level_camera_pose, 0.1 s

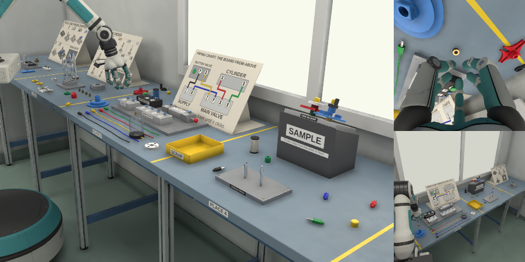R -350 502 2029, 27 96 5, 90 -27 34, 33, tips 0 -25 147, 23 -8 146, 14 20 147, -14 20 147, -23 -8 146. Base. Camera 590, 0 34 94, 100 -1 0
R413626757527596505590473534033t500500500i500500500m500500500r500500500l500500500 B500500500

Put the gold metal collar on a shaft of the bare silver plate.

R413627757t500500499m500500499r500500499l501500500
